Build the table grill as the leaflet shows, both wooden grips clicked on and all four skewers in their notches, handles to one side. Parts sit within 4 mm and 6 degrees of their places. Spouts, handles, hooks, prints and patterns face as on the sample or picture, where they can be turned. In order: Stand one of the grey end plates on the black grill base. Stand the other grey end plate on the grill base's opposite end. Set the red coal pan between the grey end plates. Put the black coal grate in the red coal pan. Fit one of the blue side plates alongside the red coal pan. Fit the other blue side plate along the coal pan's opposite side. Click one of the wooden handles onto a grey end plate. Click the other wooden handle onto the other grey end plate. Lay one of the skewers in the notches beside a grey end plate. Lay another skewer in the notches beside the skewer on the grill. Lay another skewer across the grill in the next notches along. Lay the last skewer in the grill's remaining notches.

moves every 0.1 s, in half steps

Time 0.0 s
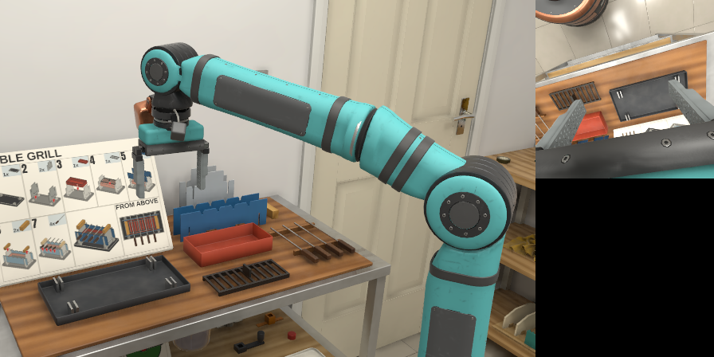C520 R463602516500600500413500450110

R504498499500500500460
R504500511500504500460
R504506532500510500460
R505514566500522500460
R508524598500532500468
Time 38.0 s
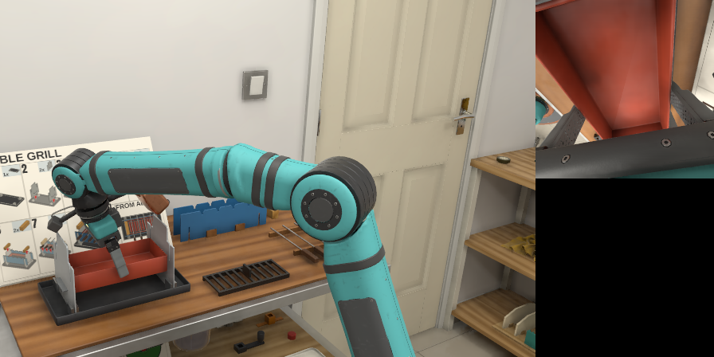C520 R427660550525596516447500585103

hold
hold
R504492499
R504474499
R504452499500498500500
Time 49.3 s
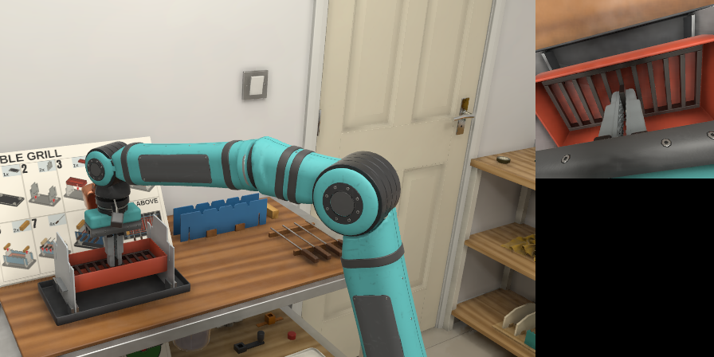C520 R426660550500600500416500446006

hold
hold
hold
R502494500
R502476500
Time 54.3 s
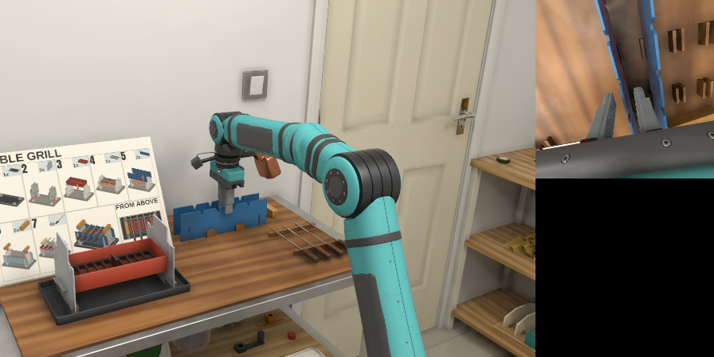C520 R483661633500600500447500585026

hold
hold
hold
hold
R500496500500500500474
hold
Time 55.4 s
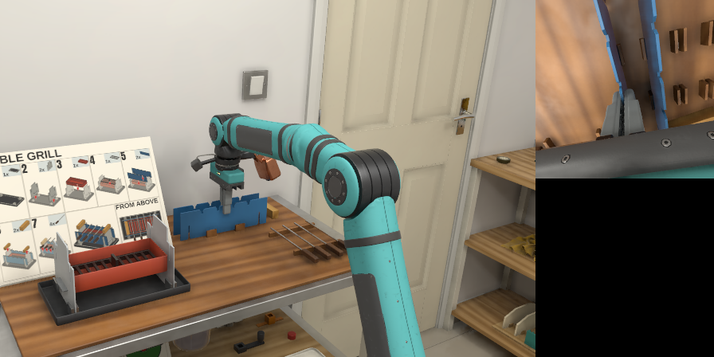C520 R483661633500600500446500584003

R496398491
R481382477
R462386453
R438408429
R422432410
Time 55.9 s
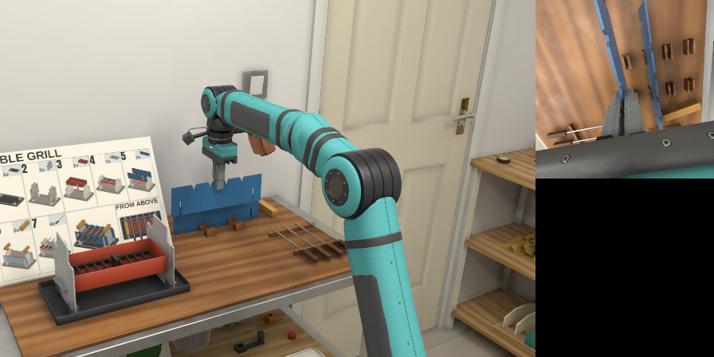C520 R476641625500600500447500585003

R414450401
R409458396
R409462394
R409462394
R409462394
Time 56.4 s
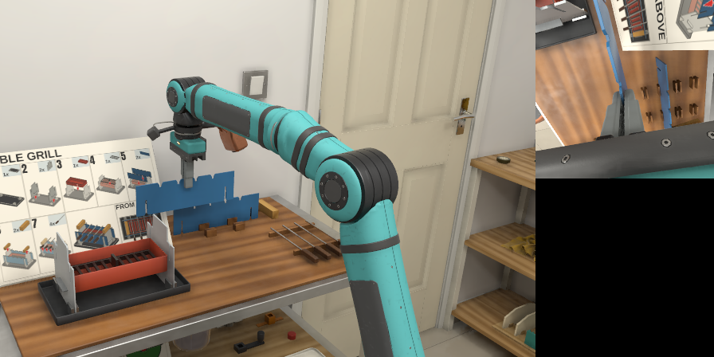C520 R457633605500600500447500585003

R409462394
R409462394
R411462394
R411462394
R411462394
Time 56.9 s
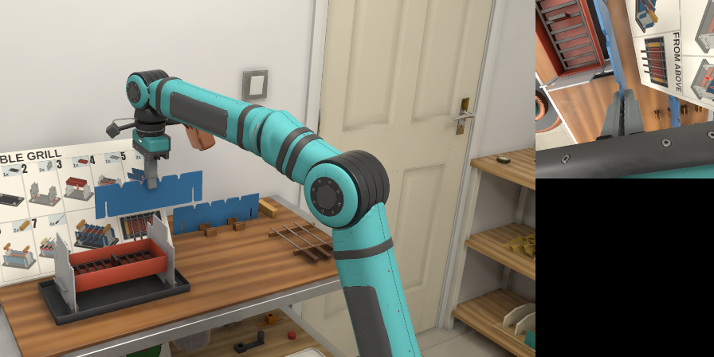C520 R438626584500600500447500585003

R409464394
R411466394
R417480403
R430506416
R449530439
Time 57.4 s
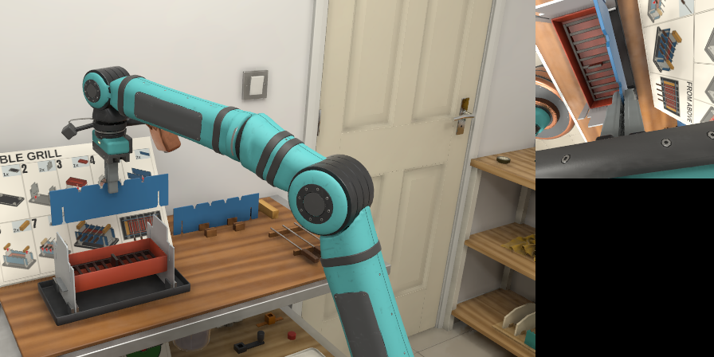C520 R421624564500600500447500585003

R470546463
R488542482
hold
hold
hold
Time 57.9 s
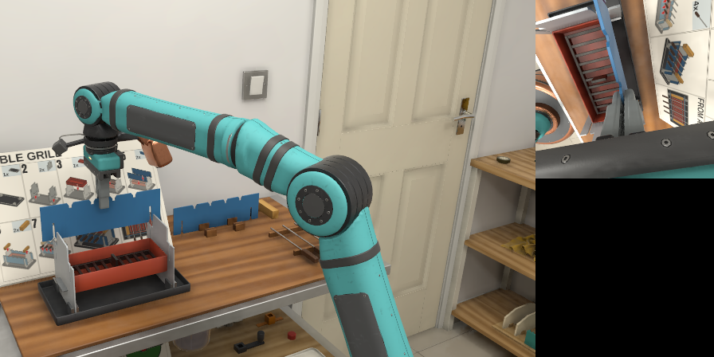C520 R418631561500600500447500585003

hold
hold
hold
hold
R504494501
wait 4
R505506497
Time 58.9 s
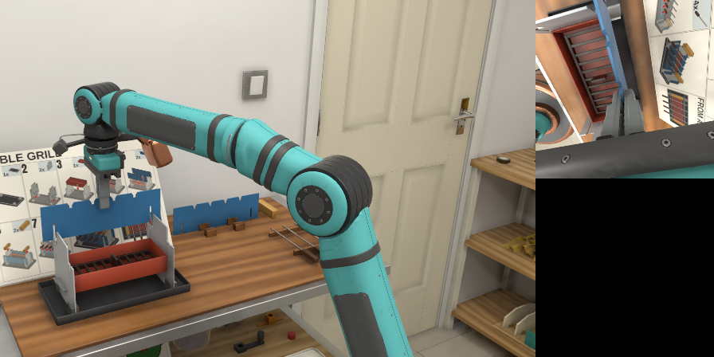C520 R418631561500600500447500585003

R507518496
R505532497498500498500
R504540499
R504554499
R504564499
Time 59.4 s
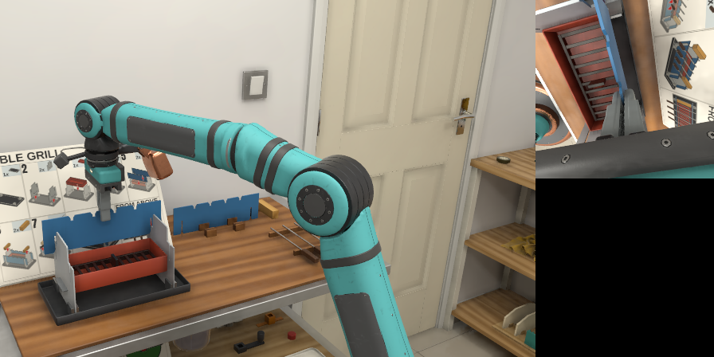C520 R419640561501600499447501585003

R504570499
R504568499
R504556499
R504540499
hold
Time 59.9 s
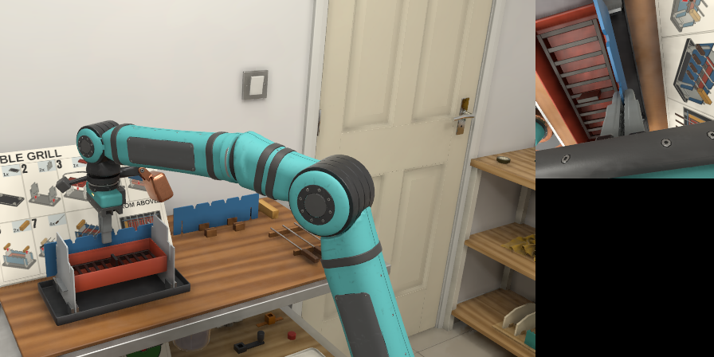C520 R419652561500600499446501584003

R502506500
hold
hold
R502500500502500500514
hold
hold
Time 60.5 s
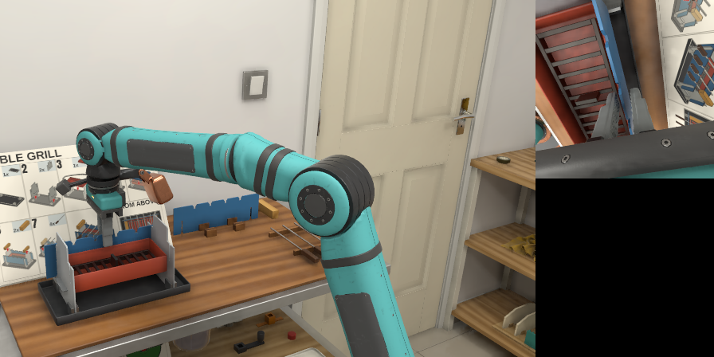C520 R419653561500600500446501584017

hold
R504484499
R504464499
R507442505
R516430517
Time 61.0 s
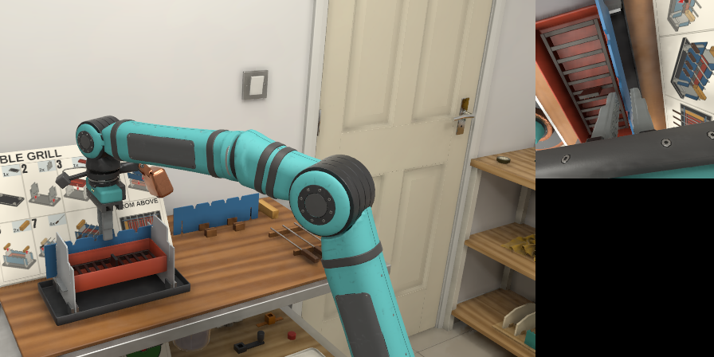C520 R419648561501600500446500584017

R533440540
R554464573
R571488598500500500509
R583502614
R588506619
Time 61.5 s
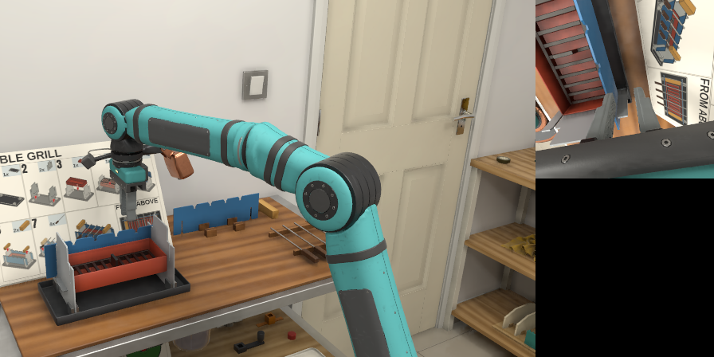C520 R431643578501600499446501584026

R588508621
R589508623
R589508623
R591508622
R591508622
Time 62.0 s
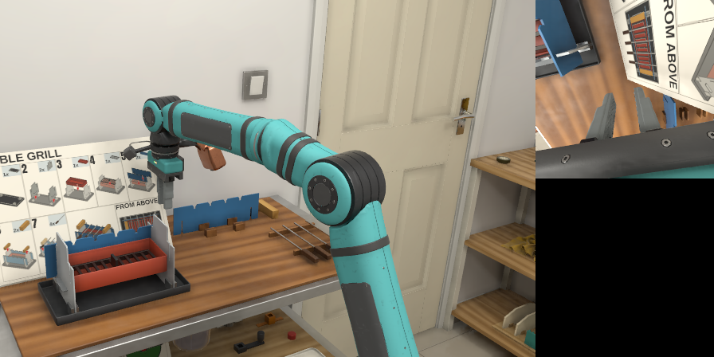C520 R448645602500600499446501584026

R591508622
R589508623
R589510623
R589508623
R588510619
